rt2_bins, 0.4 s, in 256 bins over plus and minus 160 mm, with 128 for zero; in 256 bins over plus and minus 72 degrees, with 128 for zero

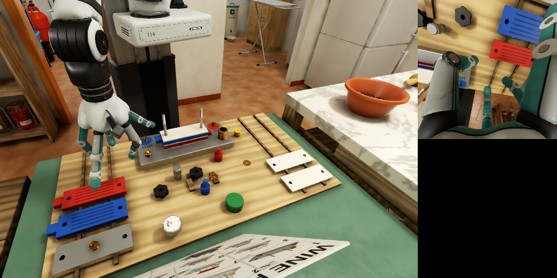R 471 -310 123, 0 1 -100, -81 -58 0, 65, tips 0 -40 147, 113 -36 129, 24 32 146, -24 33 147, -110 -35 132. Base. Camera 914 -370 481, -61 48 -63, 60 80 3

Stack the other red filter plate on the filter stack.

0 133 83 102 128 128 67 151 128 128 128 128 128 128 128 128 128 128 128 128 128 128 128 128 128 128
